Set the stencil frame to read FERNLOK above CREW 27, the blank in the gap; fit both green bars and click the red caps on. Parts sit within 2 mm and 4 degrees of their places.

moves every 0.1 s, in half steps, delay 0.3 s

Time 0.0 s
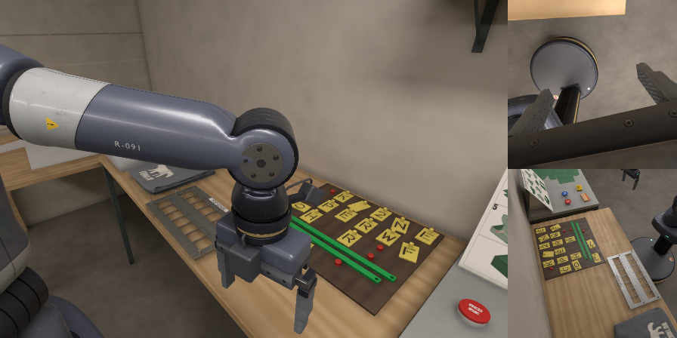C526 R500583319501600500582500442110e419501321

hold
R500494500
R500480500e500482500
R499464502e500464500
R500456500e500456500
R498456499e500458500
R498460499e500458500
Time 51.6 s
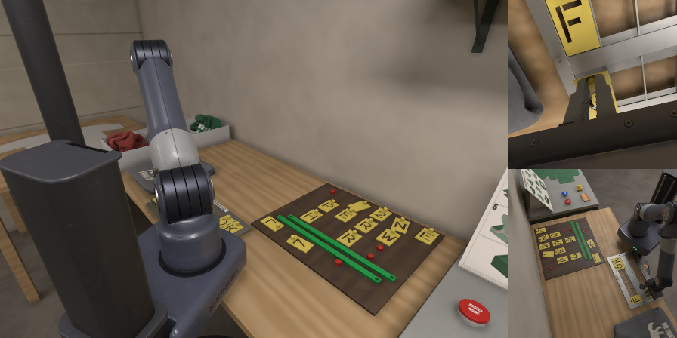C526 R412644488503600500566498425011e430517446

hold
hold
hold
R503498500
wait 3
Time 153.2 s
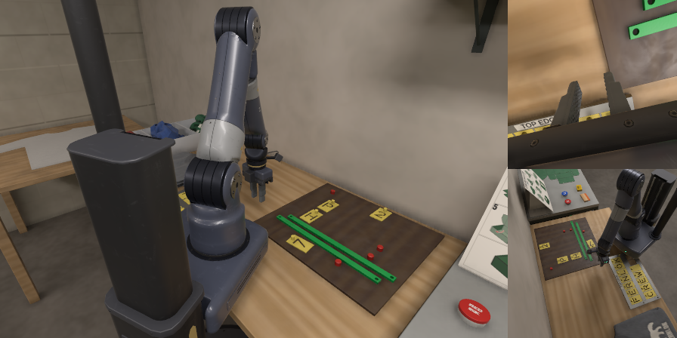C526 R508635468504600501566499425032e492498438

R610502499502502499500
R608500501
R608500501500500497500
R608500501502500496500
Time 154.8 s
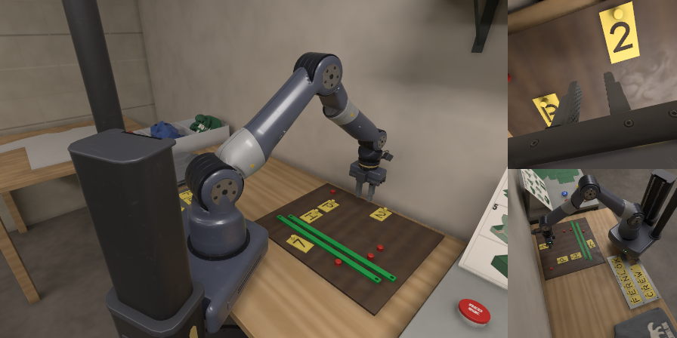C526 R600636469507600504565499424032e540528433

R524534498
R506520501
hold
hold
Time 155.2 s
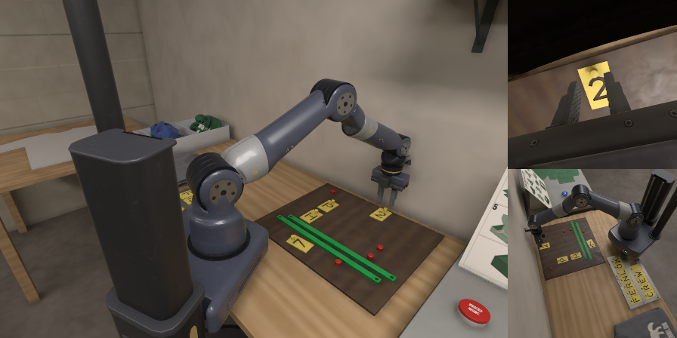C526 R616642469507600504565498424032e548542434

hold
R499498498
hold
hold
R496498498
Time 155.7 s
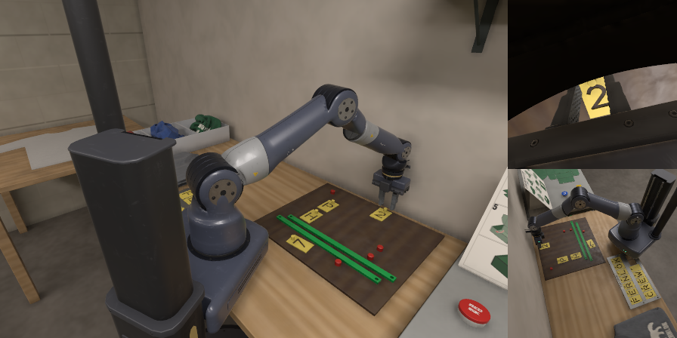C526 R617644469508600504565498424032e548542434

hold
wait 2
R497506500
R497514500
R497518500
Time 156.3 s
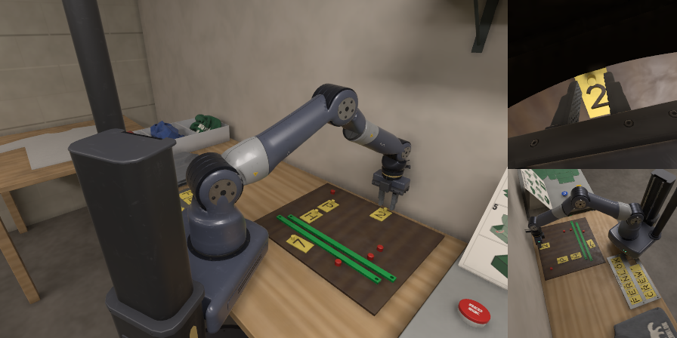C526 R616644469508600504565498424032e548542434

R497516500
hold
R499500498
R499498498500500500475
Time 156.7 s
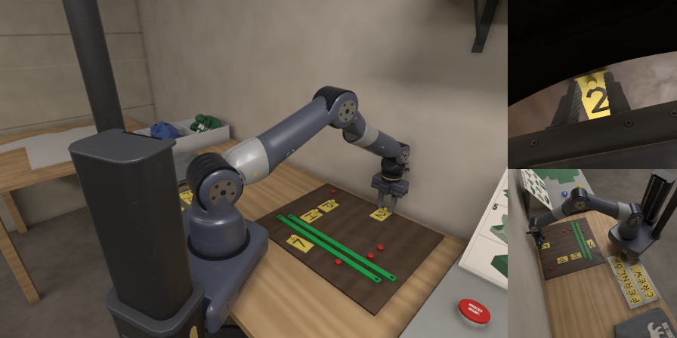C526 R616648470508600504565498424032e549544435

hold
hold
hold
hold
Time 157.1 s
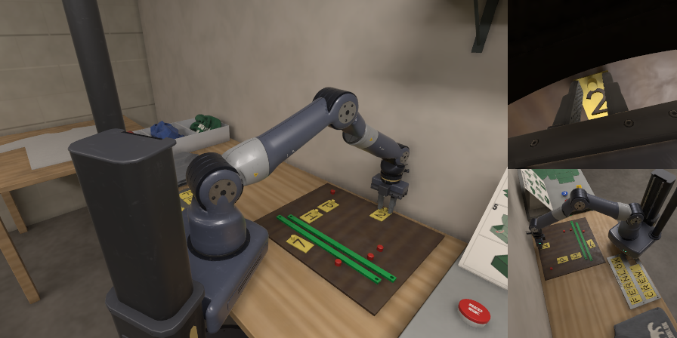C526 R616648470508600504565498424019e549544435

hold
R499494498
R499478498
R493460501
R467450503
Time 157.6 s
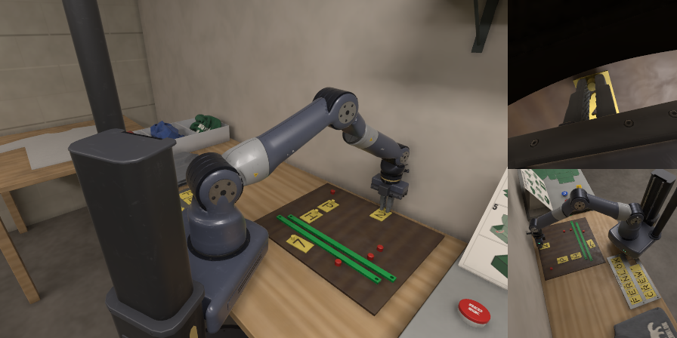C526 R616648470508600504565498424011e549544435

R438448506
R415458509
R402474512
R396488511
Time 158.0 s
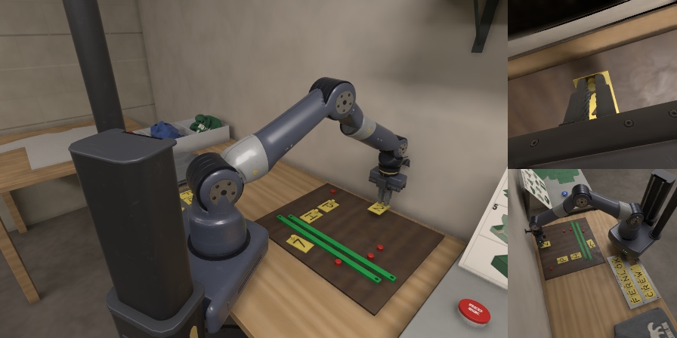C526 R609639470508600504565498424011e543533434

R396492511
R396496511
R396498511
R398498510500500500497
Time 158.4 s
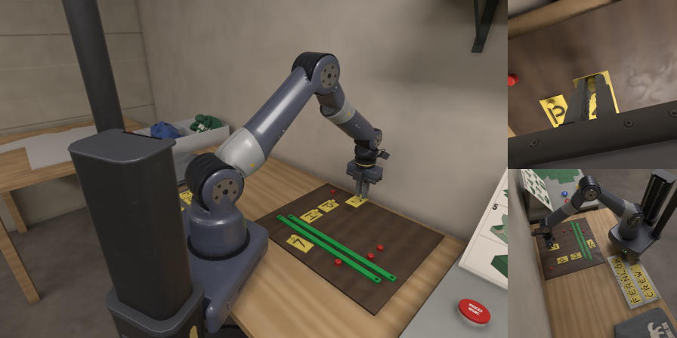C526 R588635473508600504565498424011e532520436

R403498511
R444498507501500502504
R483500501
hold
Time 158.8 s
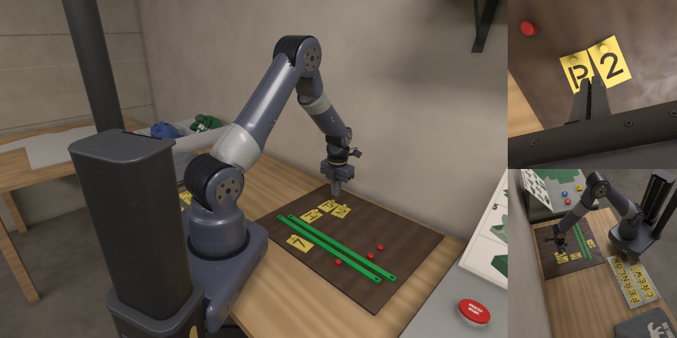C526 R565635476509600504565498424000e521511438

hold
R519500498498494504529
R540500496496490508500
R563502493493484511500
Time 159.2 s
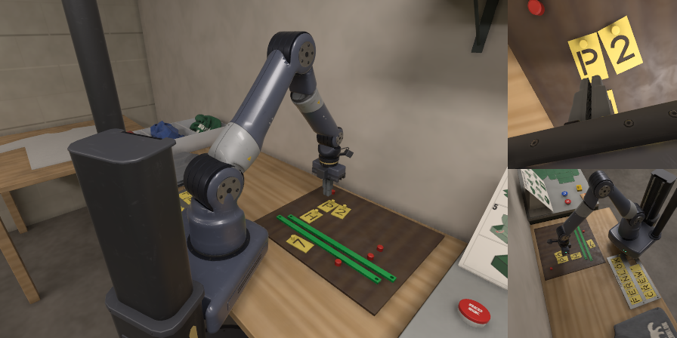C526 R563635476508600505565498424003e520511438

R575506491492480509500
R560514495497484505500
R533518497498490501500
R512512498
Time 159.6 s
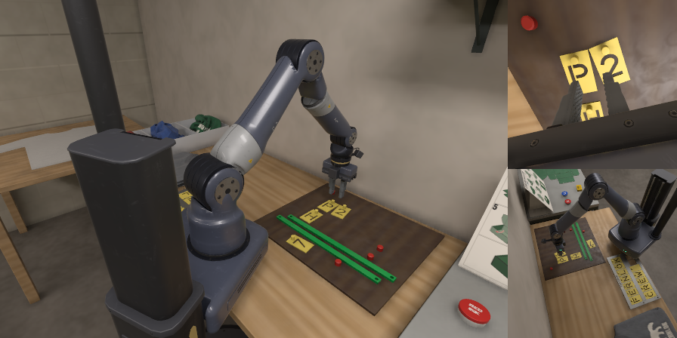C526 R575636475501600500573500432032e528518438

hold
hold
R499498498
R499500498
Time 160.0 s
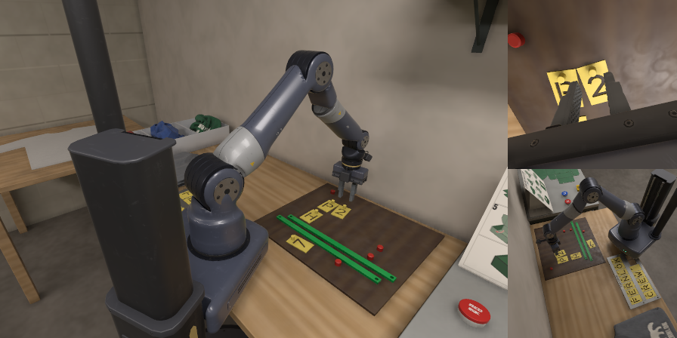C526 R580639475500600500576500435032e531522439

R499510498
R499522498
R502530499500498500500
R502534499
R500530500
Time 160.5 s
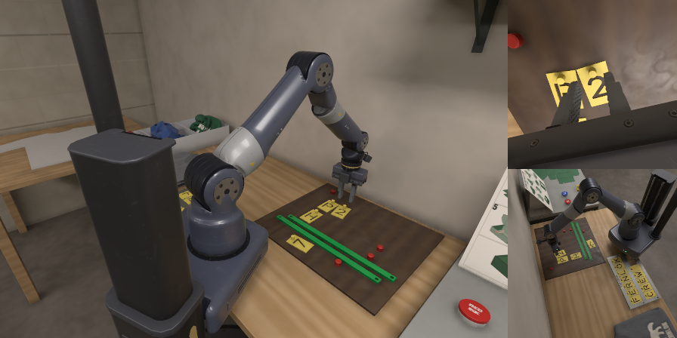C526 R580641475500600500576500435032e532523439

R499522498502498499500
R499512498
hold
hold
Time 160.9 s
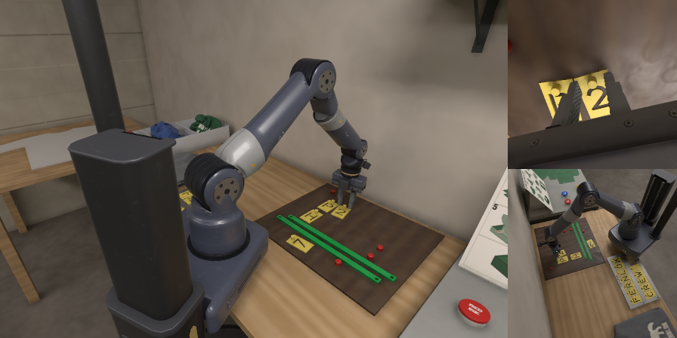C526 R580648475500600500577500436032e535527441

R499498498500500500475
hold
hold
hold
hold
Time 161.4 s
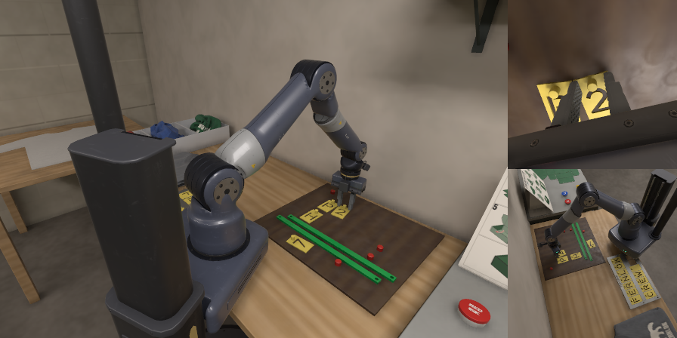C526 R580648475500600500577500436026e535527441

hold
R499496498
R497478500
R493458501
R463448504500502500500
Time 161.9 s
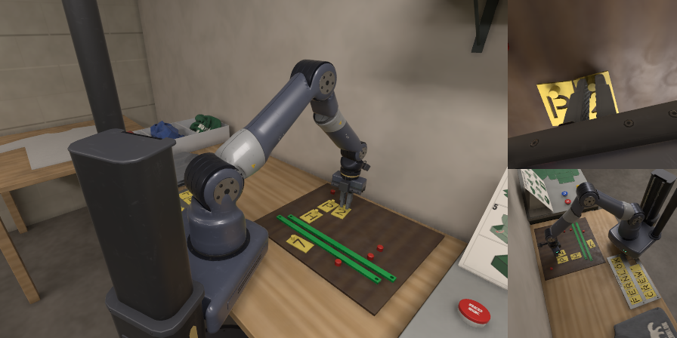C526 R580648475500600500577500436011e535527441

R427450508500504500500
R405462512500506500500
R398478513
R393490514500504503500
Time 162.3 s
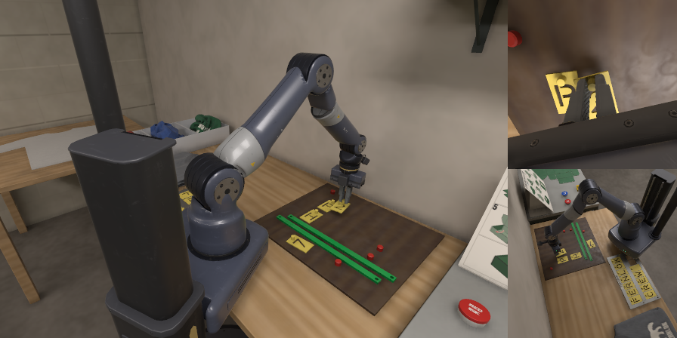C526 R575640476501600500576500435011e527518440

R390496513501506502500
R392498512500506500500
R390498513500506500500
R392498515501506502500
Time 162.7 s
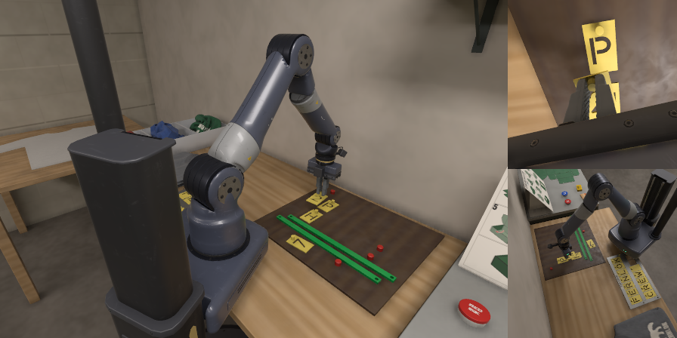C526 R552636479500600500574500433011e515510441

R390498513500506503500
R392500512498506501500
R392500515500506500500
R392498515501504502500
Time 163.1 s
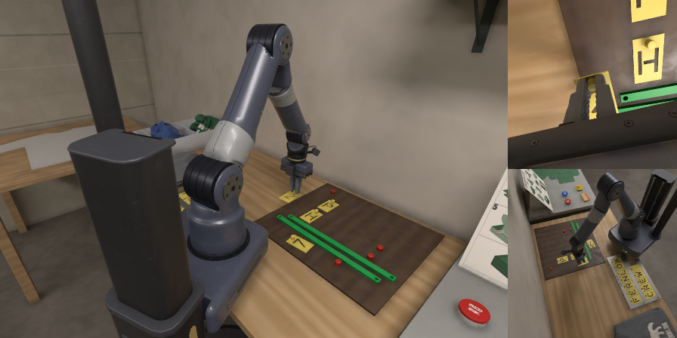C526 R525636482500600500570500429011e502505444

R393498514501504502500
R395498513500506500500
R400500513500506500500
R422500508
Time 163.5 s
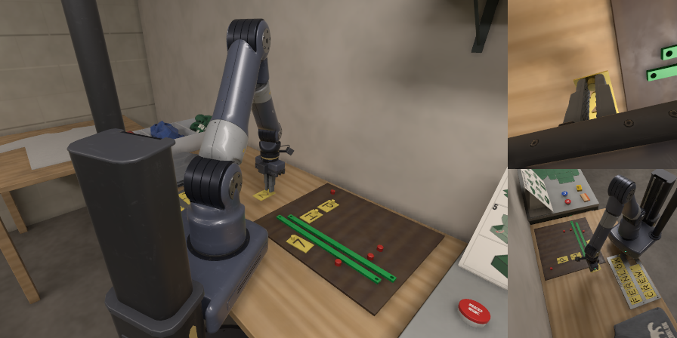C526 R504635485500600500568500426011e489503447

R451498506501502502500
R477498503
hold
hold
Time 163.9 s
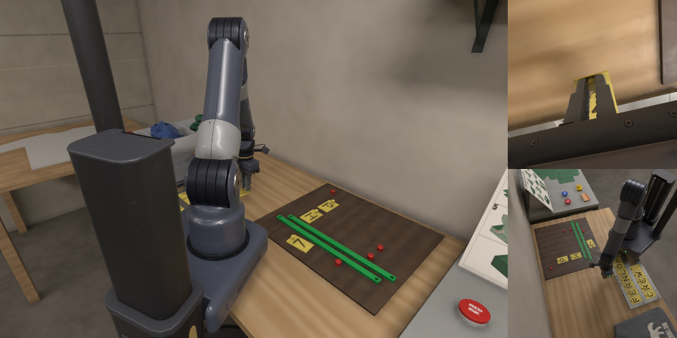C526 R484636487501600500565499424011e479502448

hold
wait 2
R503500500
hold
hold
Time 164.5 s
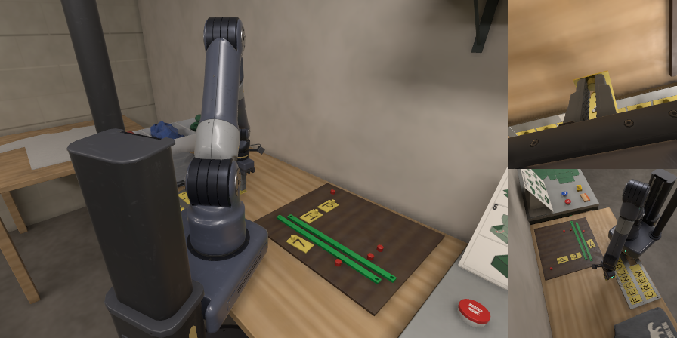C526 R482636488500600500565500424011e478502448

hold
B497500500
B487502500
B474503500
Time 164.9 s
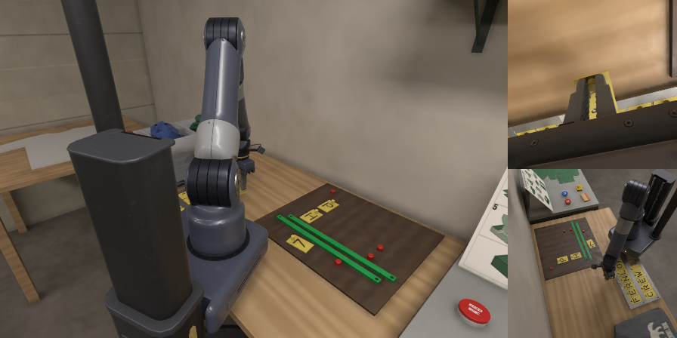C526 R483636488500600500565500424011e479503449

B461505500
B452506500
B444507500
B441507500
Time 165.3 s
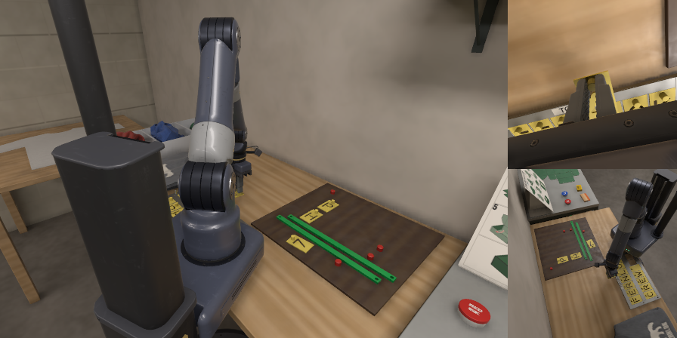C526 R477636479500600500565500424011e473502440

B441507500
R503500500 B445507500
B450507500
B460505500
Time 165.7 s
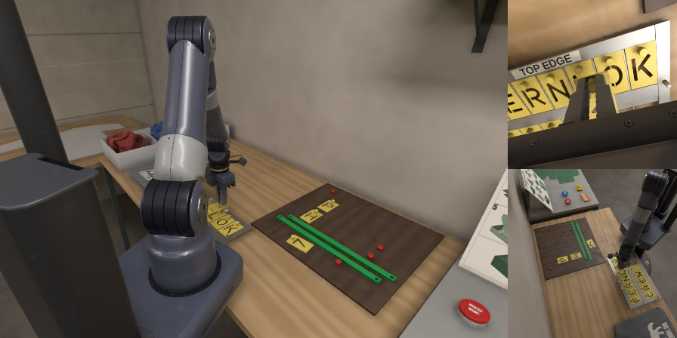C526 R463636457501600500565500424011e459503418

B471503500
R503500500 B485502500
hold
R502502503498500501500
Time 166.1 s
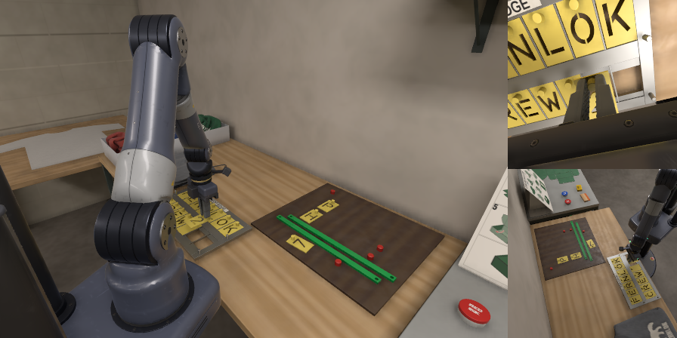C526 R453636441501600500565500424011e449503402

R503500500
hold
hold
hold
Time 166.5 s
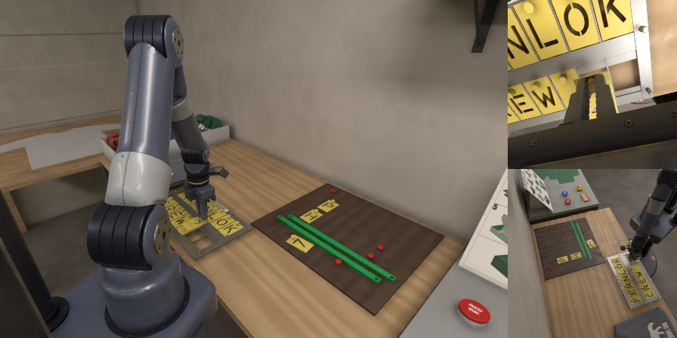C526 R453636441500600500565500424011e449503402

hold
R499520498
R499540498
R500546500
R500538500
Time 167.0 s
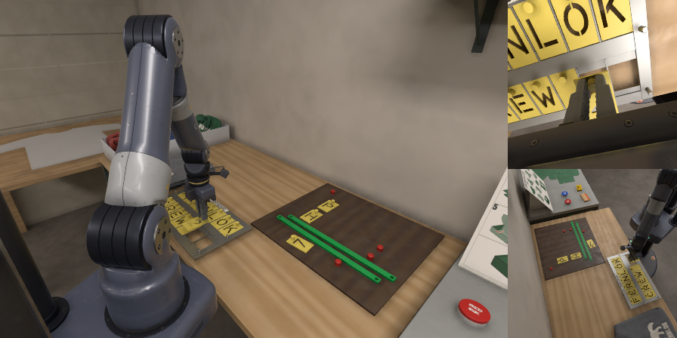C526 R453636441500600500565500424011e449504403

R500522497
hold
hold
hold
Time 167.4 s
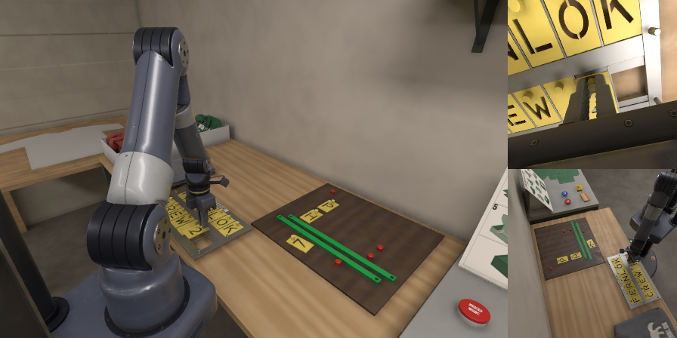C526 R453645441500600500565500424011e450509410

hold
R497506500502500509500
R497512500504498517500
R503510498
R506504498501500502500
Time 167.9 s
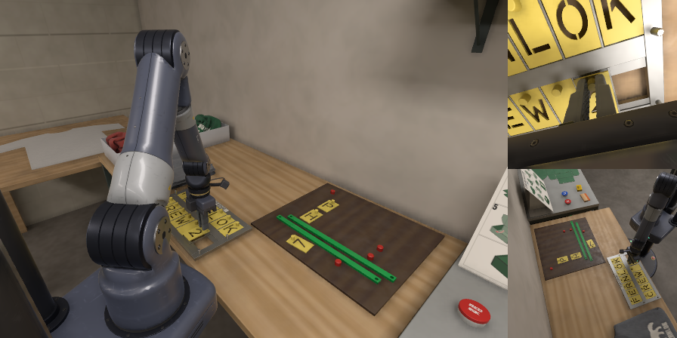C526 R453646441499600500565500424011e450509410

R504502499500500490500
R502504499497500484500
hold
R502502499500500497500
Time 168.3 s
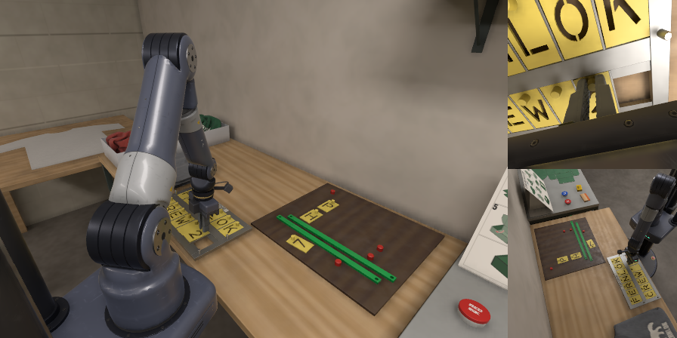C526 R453648441494600501565505424011e452510411

hold
hold
R502500499500500500515
hold
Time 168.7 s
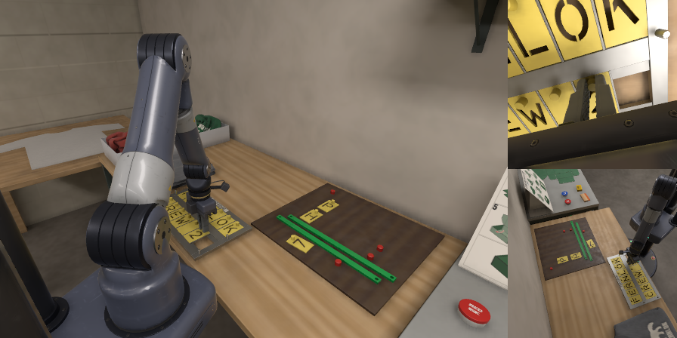C526 R453648441500600500565500424011e450511412

hold
R502500499
R502496499500500500506
R502480499
